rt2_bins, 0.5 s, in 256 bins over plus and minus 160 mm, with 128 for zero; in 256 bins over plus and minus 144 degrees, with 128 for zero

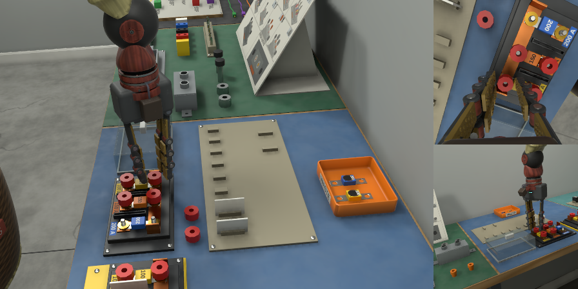R 458 140 59, 0 0 -100, -79 -61 0, 31. Camera 696 -511 583, -15 81 -57, 99 15 -4

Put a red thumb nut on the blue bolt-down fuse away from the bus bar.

0 136 123 146 128 128 139 195
